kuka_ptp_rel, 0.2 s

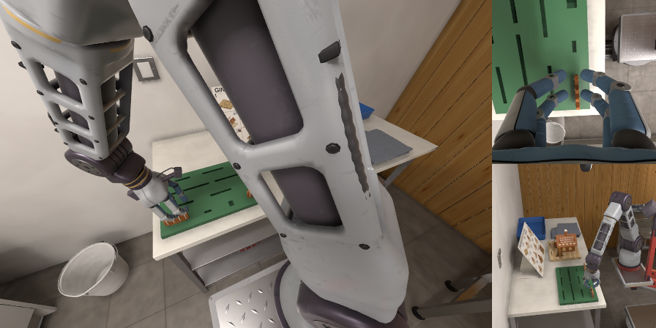R joints -44 24 119 -16 51 -123, 621 246 90, -1 -31 -95, -100 3 0, 20, tips 19 -18 147, 18 18 147, -18 18 147, -18 -18 147. Torso joints 406. Base. Camera 290 159 531, 67 -27 -69, -38 -93 0

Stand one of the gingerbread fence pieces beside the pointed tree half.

PTP_REL {A1 -1.37, A2 0.40, A3 -0.34, A4 -0.15, A5 -0.16, A6 0.02}
GRIP(20.3)
